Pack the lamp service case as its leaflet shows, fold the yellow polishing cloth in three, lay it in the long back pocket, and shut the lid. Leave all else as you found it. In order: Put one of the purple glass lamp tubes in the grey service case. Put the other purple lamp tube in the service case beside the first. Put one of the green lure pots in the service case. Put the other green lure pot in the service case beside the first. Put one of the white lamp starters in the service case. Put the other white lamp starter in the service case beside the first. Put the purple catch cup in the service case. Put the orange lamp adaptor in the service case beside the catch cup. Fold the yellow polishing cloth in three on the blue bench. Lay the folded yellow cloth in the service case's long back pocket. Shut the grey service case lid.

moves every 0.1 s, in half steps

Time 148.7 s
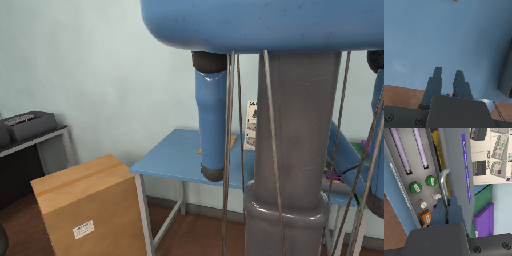C521 R614617476522576561526435572008e624608372 L533636516509597524594500466022e518610429

R487600460
R490598468
R492592475
R496574483
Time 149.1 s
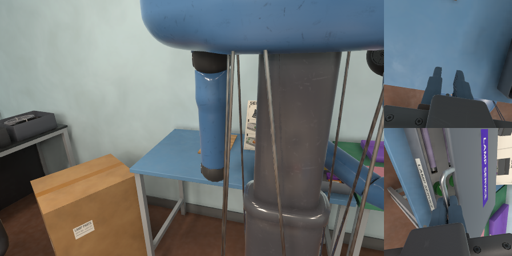C521 R611638468522576561525435572008e632604361 L533636516509597524594500466022e518610429

R498552490
R498536493
R498528496
R500526497
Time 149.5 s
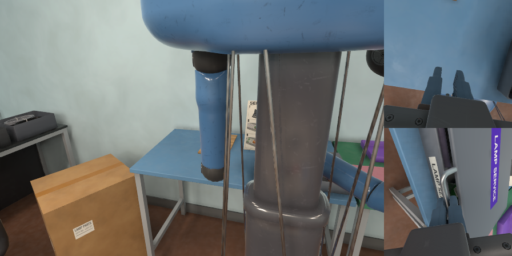C521 R611648467522576561525435572007e634603359 L533636516509597524594500466022e518610429

R500524497
R500526497
R500526497
R500520497
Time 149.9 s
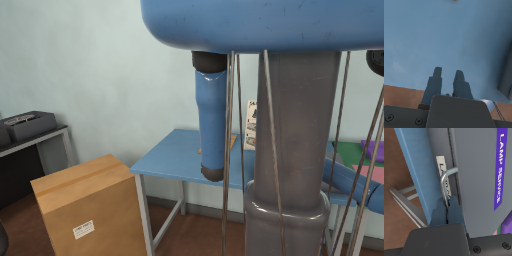C521 R611653467522576561525435572008e634603359 L533636516509597524594500466022e518610429

R500506497
hold
hold
R500500500500500500500
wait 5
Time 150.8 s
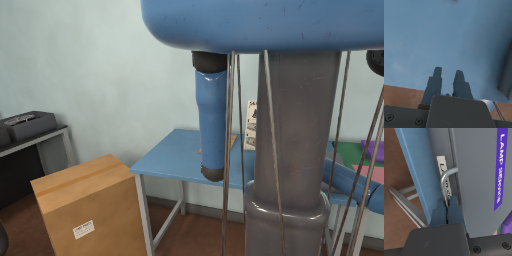C521 R611653467522576561525435572007e634603359 L533636516509597524594500466022e518610429

hold
hold
R500500500500500500517
hold
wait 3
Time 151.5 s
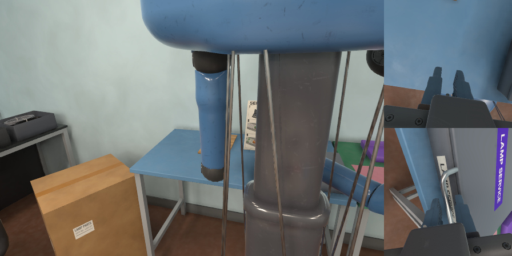C521 R611654467522576561525435572024e634603359 L533636516509597524594500466022e518610429

hold
R498494496
R494480482499502502500
R496464471496502502500
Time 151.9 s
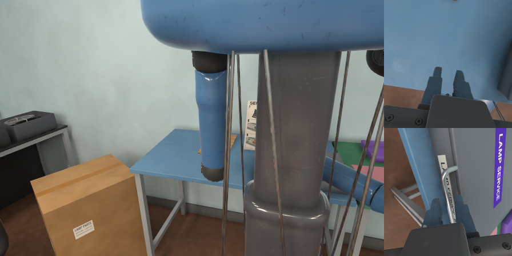C521 R610651464522576561526436572024e635603359 L533636516509597524594500466022e518610429

R513446469489500504500
R533434470484500507500
R546434473481500507500
R549442479479500506500
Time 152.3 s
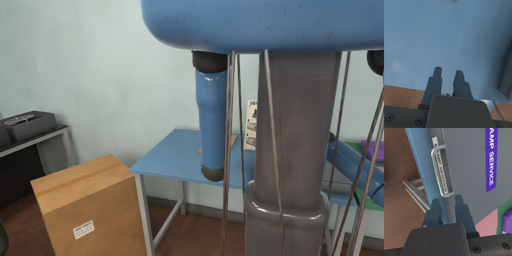C521 R618637458518585550528447580024e631601353 L533636516509597524594500466022e518610429

R540454487483500504500
R528468492489500504500
R514484496
hold
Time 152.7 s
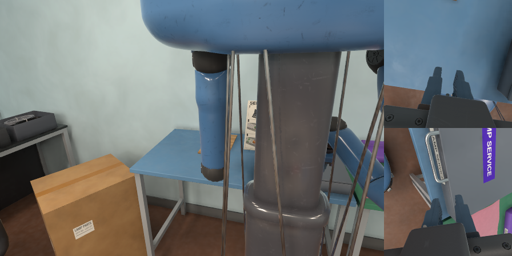C521 R623631456515588545530453583024e623602354 L533636516509597524594500466022e518610429

hold
hold
hold
hold
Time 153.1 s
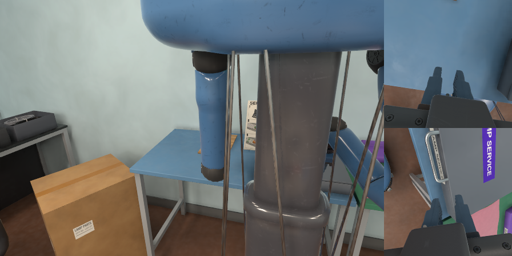C521 R623631456516588545530453583024e623602354 L533636516509597524594500466022e518610429

hold
hold
hold
hold
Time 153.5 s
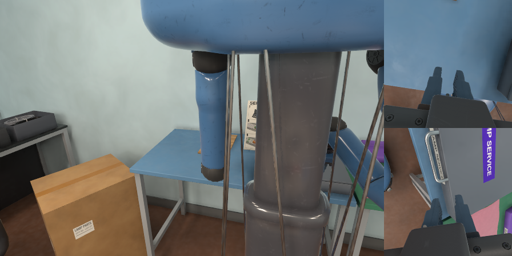C521 R623631456516588545530453583024e623602354 L533636516509597524594500466022e518610429

done
